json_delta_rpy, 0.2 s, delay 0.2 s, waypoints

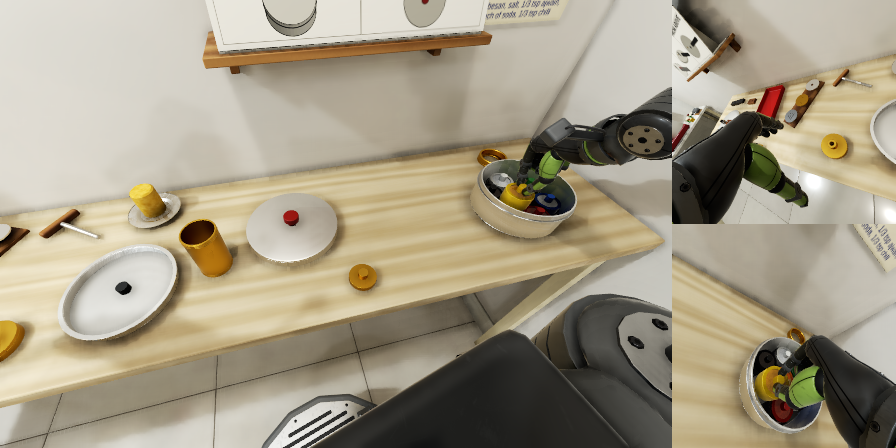R 291 -542 104, 4 -2 -100, 89 -46 5, 3, tips 15 33 124, 16 58 125, 7 45 63, -10 42 56, -22 42 51. L 382 424 197, 3 1 -100, -89 -46 -3, 96, tips 15 12 123, 21 -106 124, 4 -106 125, -13 -107 122, -28 -104 102. Base. Camera 89 -34 452, 59 -29 -75, -44 -90 0

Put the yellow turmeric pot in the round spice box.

{"right": {"position": {"x": 0.0, "y": 0.0, "z": -40.0}, "rotation": {"roll": -0.1, "pitch": 0.1, "yaw": -0.1}, "grip": 0.01, "thumb": {"thumb_x": 1.8, "thumb_y": 13.9, "thumb_z": -4.2}, "index": {"index_x": 2.0, "index_y": -14.0, "index_z": -5.1}, "middle": {"middle_x": -0.1, "middle_y": -1.1, "middle_z": 1.1}, "ring": {"ring_x": -0.2, "ring_y": 0.2, "ring_z": -0.2}, "little": {"little_x": 0.5, "little_y": 0.0, "little_z": -0.2}}, "left": {"position": {"x": 0.6, "y": 0.0, "z": -0.7}, "rotation": {"roll": -0.1, "pitch": 0.0, "yaw": -0.1}}, "base": {"forward": 0.1, "left": 0.4, "turn_left": 0.0}}
